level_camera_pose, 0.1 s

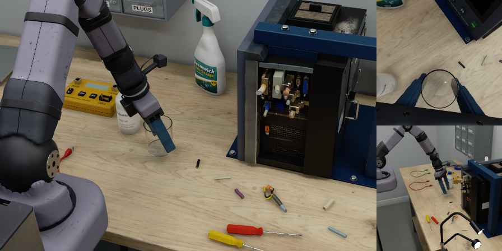R -112 951 1206, 28 95 15, 46 1 -89, 68. Camera 1863, -3 60 80, 100 5 0
R472738551528595515546501411068

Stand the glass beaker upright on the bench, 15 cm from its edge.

R468738539528595512540500408063
